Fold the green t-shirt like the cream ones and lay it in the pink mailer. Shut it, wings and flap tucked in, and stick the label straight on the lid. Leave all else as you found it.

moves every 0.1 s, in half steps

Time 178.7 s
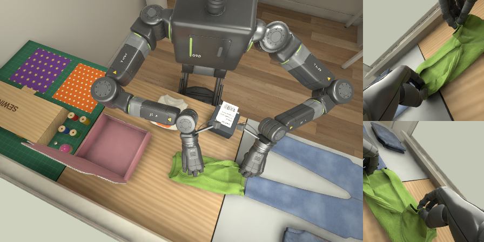C569 R513675264503598483515483403000t516548620i525556625m503555624r487552622l472553609e433631325 L564688264495599488540513591000t517452621i518438626m504443625r488448622l472445609e646643329

R494524479494498499500 L497502495496502503500
R496524478494498499500 L497502495496502503500
R496522478494500499500 L499502494496502501500
R496522480493500497500e504510501 L499502496496502501500
R496522480 L497502496496502501500
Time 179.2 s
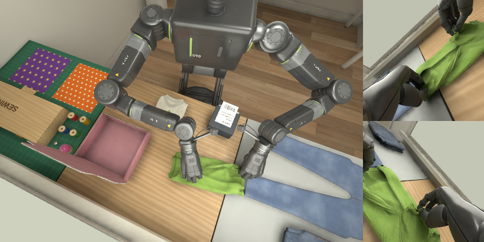C569 R512682258503598478516478404000t516548620i525556625m503555624r487552622l472553609e434635326 L564689262494599486541516590000t517452621i518438626m504443625r488448622l472445609e646643329

R496522482496498499500 L497502496496502501500
R498516488
L498498500498502500500
hold
hold
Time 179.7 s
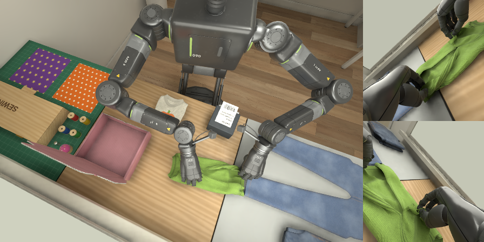C569 R512685255504597477517476404000t516549620i525556625m503555624r487552622l472553609e434636326 L563689261493598484543518589000t517452621i518438626m504443625r488448622l472445609e647644329

hold
L500498500
R498496502 L500498502
R500490510 L502496510504498499500
R502482522500502500500 L502494520505496497500
R504476530502502500500 L505494524507494496500
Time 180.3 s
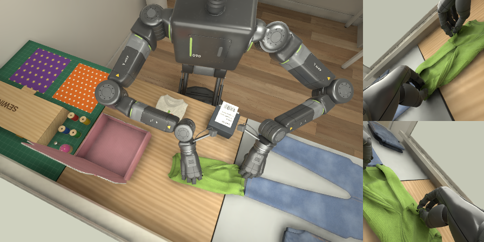C569 R512683258504597477516476404000t516549620i525556625m503555624r487552622l472553609e434636326 L564689263494599486541515590000t517452621i518438626m504443625r488448622l472445609e647643330

R504476532504502499500 L505494525507494496500
R504476530504502501500 L507494525507494496500
R504478530 L505494525507496496500
R503482524 L505500525509496496500
R502488518502500500500 L505506525511494496500
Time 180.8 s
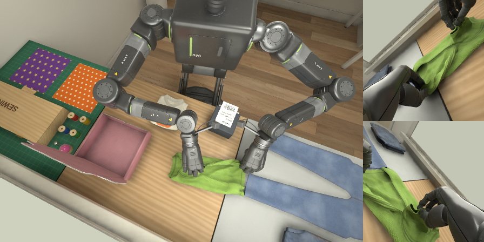C569 R513679264503598479515478404000t516549620i525556625m503555624r487552622l472553609e433634326 L566689269497600492538508592000t517452621i518438626m504443625r488448622l472445609e648642330

R500492512 L506510527513492495500
R502492510 L505510525511492496500
R501500506 L506506517507494496500t502483491i502519493m501508496r500499500
R500506498 L502502510t500499499i502510497m500503498r500495500l500496500
R497514495 Lt498511503i502503499m500499500r500493500l500494500
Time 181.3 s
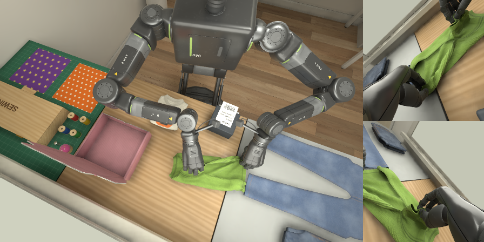C569 R513679265503598480515479403000t516549620i525556625m503555624r487552622l472553609e433634326 L567691274500600500533500594000t518454621i520439626m504443625r488445621l472443609e648642330

R496512493e502504500 Lt497513504i501502500m500498500l500494500
R499512494e502500498 Lt497516503i501498499m500494500r500494500l500494500
R499512494 Lt498509501i501499500m500497500r500497500l500497500
R499514494 Lt500507500i500495500m500495500r500495500l500495500
R497512495 Lt500501500i500498500m500498500r500498500l500498500
